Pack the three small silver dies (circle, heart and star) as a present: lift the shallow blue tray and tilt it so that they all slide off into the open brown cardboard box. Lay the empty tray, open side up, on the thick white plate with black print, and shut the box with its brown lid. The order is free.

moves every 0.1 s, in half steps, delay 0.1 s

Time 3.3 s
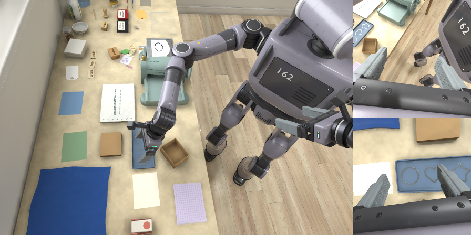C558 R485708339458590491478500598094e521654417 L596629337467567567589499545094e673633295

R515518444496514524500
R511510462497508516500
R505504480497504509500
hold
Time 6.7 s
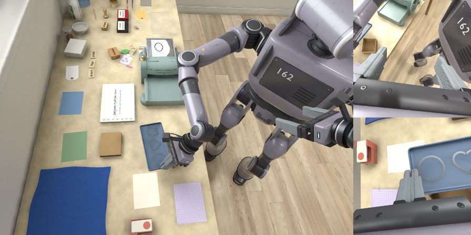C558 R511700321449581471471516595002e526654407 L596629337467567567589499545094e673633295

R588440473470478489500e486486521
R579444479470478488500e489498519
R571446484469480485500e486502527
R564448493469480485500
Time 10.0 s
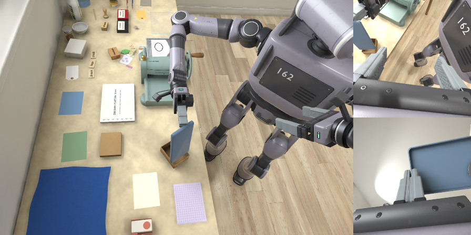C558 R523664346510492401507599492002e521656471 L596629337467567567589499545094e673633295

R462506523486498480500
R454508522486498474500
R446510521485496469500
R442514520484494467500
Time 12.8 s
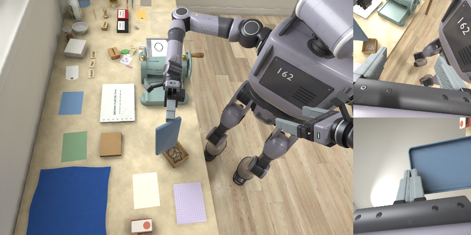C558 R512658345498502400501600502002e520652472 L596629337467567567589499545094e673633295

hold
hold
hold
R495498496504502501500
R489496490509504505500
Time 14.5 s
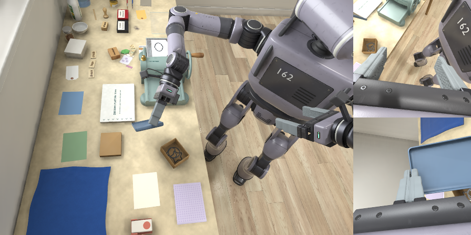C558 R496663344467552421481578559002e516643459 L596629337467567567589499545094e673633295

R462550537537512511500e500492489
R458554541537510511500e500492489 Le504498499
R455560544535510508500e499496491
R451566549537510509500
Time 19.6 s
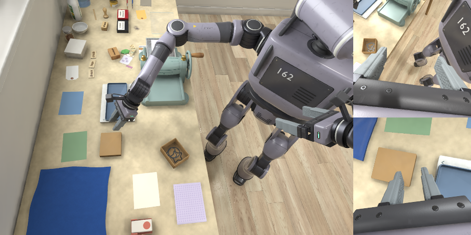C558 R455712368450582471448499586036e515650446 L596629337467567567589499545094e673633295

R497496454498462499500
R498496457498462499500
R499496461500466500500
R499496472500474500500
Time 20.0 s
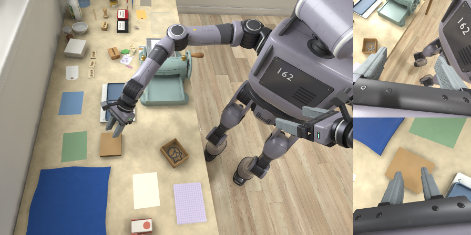C558 R454711358461582458427500569036e516651440 L596629337467567567589499545094e673633295

R500498481500484500500
R501500492500492500500
hold
hold
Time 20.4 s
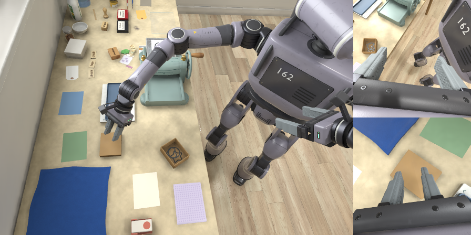C558 R454710355465582454420500561036e516652436 L596629337467567567589499545094e673633295

hold
hold
hold
R499502502
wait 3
R499508497500496500500
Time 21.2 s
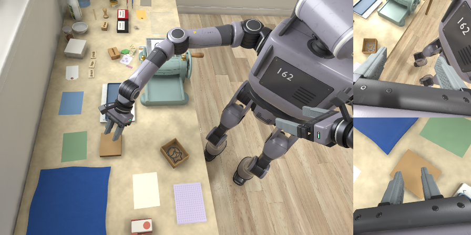C558 R454711355465582454420500561036e516652437 L596629337467567567589499545094e673633295

R498520495500490500500
R498536489500482500500
R498548487500476500500
R500552489500480500500
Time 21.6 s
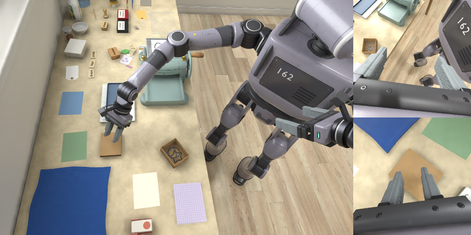C558 R454714354469582452417500555036e517655434 L596629337467567567589499545094e673633295

R501546496500488500500
R506528502
R516516508
R536514517
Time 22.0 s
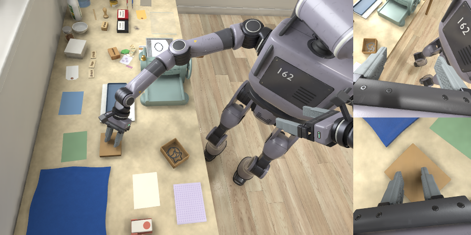C558 R454722352473581448411500546036e519660429 L596629337467567567589500545094e673633295

R560514527503500499500e484478575
R575512535
R580512536
R582512539
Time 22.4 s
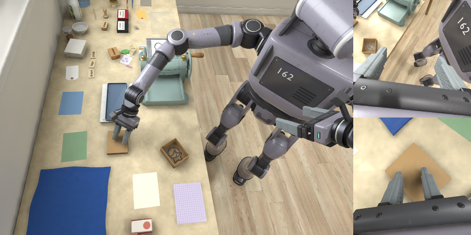C558 R463722357472581448411499546036e516656442 L596629337467567567589499545094e673633295

R578506538503500497540
R562486530503498497540
R538464518504492495540
R509460505501480496540
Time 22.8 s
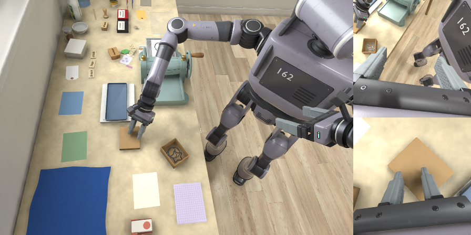C558 R478722364472581449411499546041e516653455 L596629337467567567589499545094e673633295

R490476499501468498522
R479490495500462500500
R479492493500460500500
R479492495500460500500
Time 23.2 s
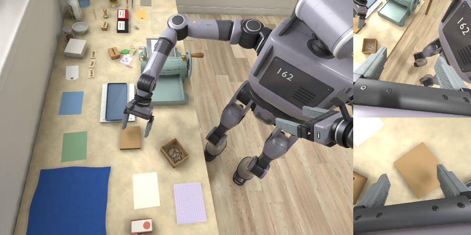C558 R477716364483582445404500529094e516651456 L596629337467567567589499545094e673633295

R479494495500460500500
R480496497500462500500
R482494496500466500500
R488496498500474500500
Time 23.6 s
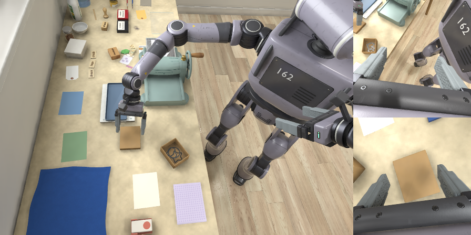C558 R473715363500582443400500501094e516654450 L596629337467567567589499545094e673633295

R492498497500484500500
R496500501500492500500
hold
hold
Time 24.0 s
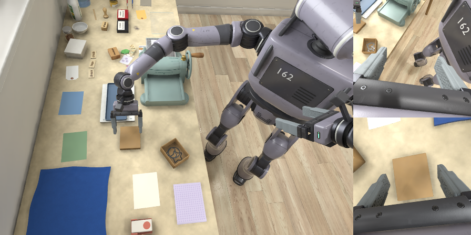C558 R471714363508582443401501487094e516656444 L596629337467567567589499545094e673633295

hold
R502506494
R504516489
R508530482
R510538478499502502500
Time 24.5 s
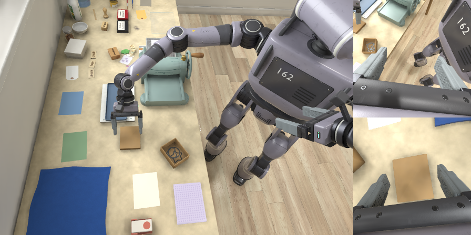C558 R471715361508582443401500487094e516656443 L596629337467567567589499545094e673633295

R511540481
R505538491
R501530498
R500524500
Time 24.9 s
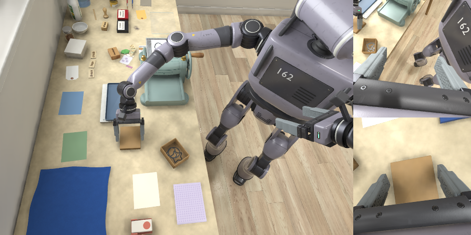C558 R473723358506582443401499488094e517660440 L596629337467567567589499545094e673633295

R500512500
hold
hold
R500500500502500501486
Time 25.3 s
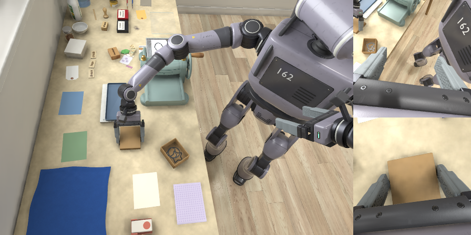C558 R473726358506582443401499488094e518661439 L596629337467567567589499545094e673633295

hold
R500500500
hold
hold
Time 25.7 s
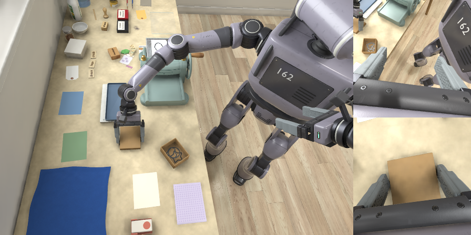C558 R473726358506582443401499488094e518661439 L596629337467567567589499545094e673633295

hold
R500498500
R500488500500500500493
R501474498500500500504
R508456496500496500500
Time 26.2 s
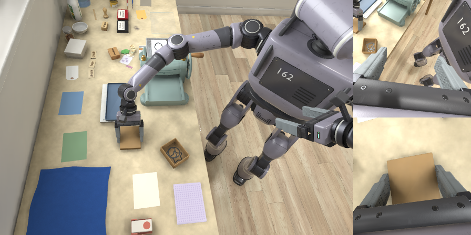C558 R473725358506582443401499488086e517661439 L596629337467567567589499545094e673633295

R521442495500492500500
R551442488500484500500
R581452481500474500500
R599464477500468500500e496480518
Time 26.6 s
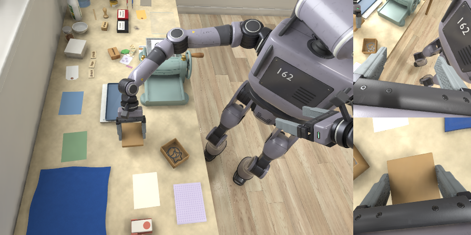C558 R478715357509582444402499483086e516656443 L596629337467567567589499545094e673633295

R603472477500466500500e497480509
R606482475498466499500
R605494477499466497500
R596502479501470498500
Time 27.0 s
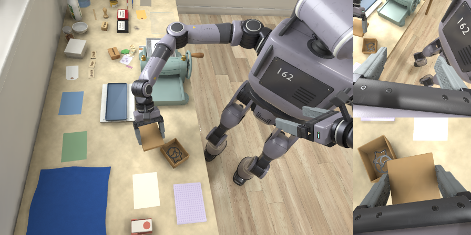C558 R499709352522582447408499460086e516652446 L596629337467567567589499545094e673633295

R585506481500474500500
R562506488500480500500
R539504492500486500500
R518502496
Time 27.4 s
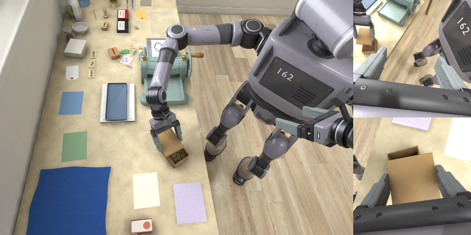C558 R516710348531582452417499444086e516654444 L596629337467567567589499545094e673633295

R507500498
hold
hold
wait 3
R498500499
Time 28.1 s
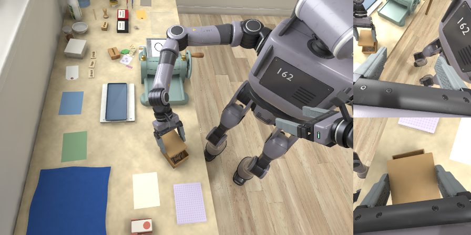C558 R519710348533582453419499442086e516654443 L596629337467567567589499545094e673633295

hold
hold
hold
R508504490503498499500
R515510480508496496500
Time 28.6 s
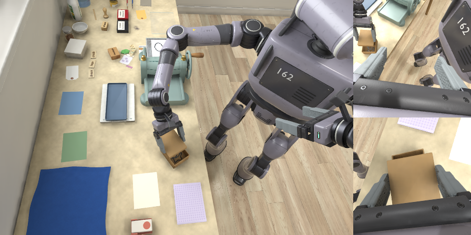C558 R518710348533582453419499442086e516654443 L596629337467567567589499545094e673633295

R525516471510496495500
R528522469511496498500
R521524478507496498500
R508522490
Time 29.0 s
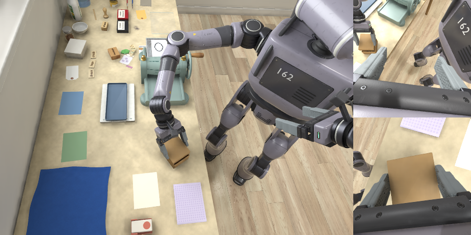C558 R523713343536584460420505440086e517655434 L596629337467567567589499545094e673633295

R501514503
R501506509
R501502509497500501500
R500504506496500501500
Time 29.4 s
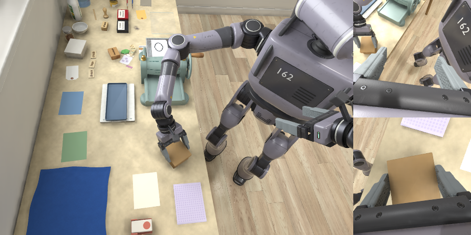C558 R524716342537584461421506439086e517656433 L596629337467567567589499545094e673633295

R499504502493500502500
R499504502493500502500
R499506502493500502500
R501508503493500502500
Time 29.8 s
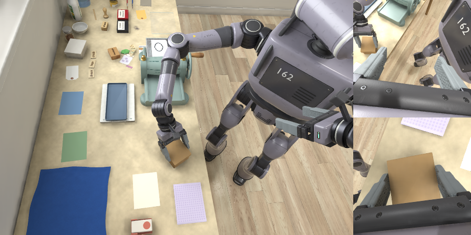C558 R524717343536583457421503439086e517657436 L596629337467567567589499545094e673633295

R499514502
R500518500497502501500
R500522500
R502524501
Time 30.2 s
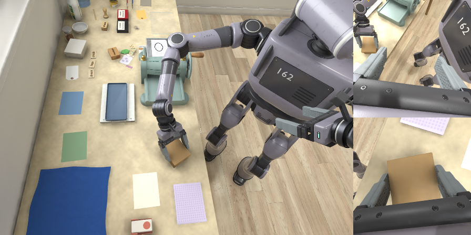C558 R524719343535582454421500439086e517659437 L596629337467567567589499545094e673633295

R502524501
hold
R501524503500500500500
hold
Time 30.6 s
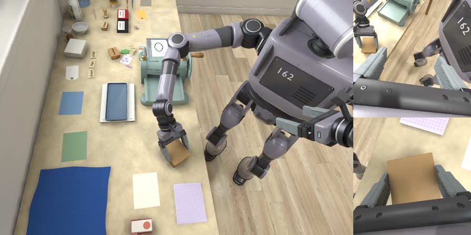C558 R524720343535581454421499439087e517659437 L596629337467567567589500545094e673633295

hold
R502514501
R500506500
R500496500
R500488500
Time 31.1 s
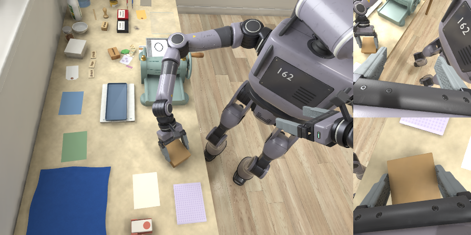C558 R524720343535581454421500439087e517659437 L596629337467567567589499545094e673633295

R500486500
hold
hold
hold
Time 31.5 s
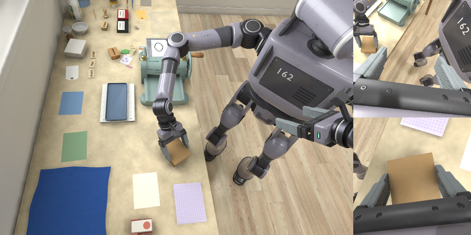C558 R524718343535582454421499439087e517658438 L596629337467567567589499545094e673633295

R500506500
R502512501500500500510
hold
R500504500
hold
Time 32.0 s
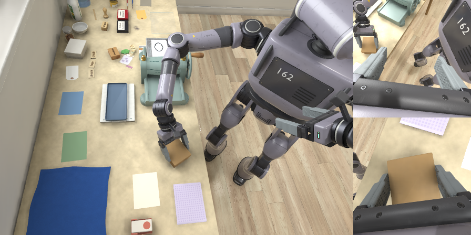C558 R524719343535582454421500439087e517659438 L596629337467567567589499545094e673633295

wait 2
R500500500
R500492500
R500478500
R497456501
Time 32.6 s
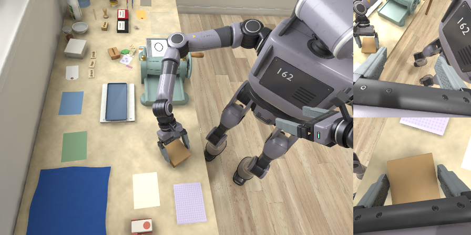C558 R524719343535582454421500439094e517659438 L596629337467567567589499545094e673633295

R497438503
R495422507e492462510
R492414510e493458514
R492416510
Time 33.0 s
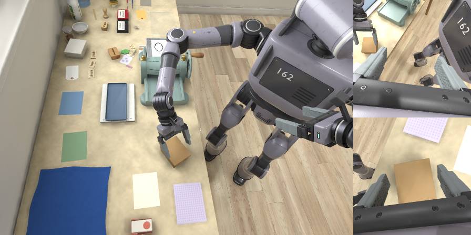C558 R523707344535582454421499439094e516653440 L596629337467567567589499545094e673633295

R492428510
R495450507
R499470504
R499486502
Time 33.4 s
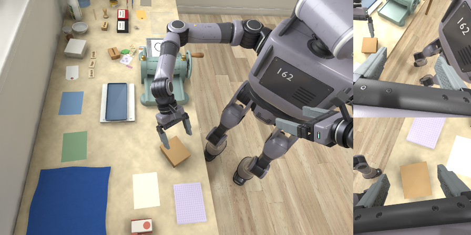C558 R522692346535582454420499439094e515647442 L596629337467567567589499545094e673633295

hold
hold
hold
hold
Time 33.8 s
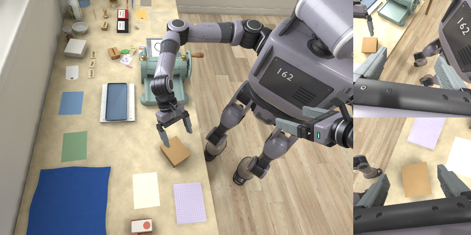C558 R522690346535582454421500439094e515647442 L596629337467567567589499545094e673633295

hold
hold
hold
hold
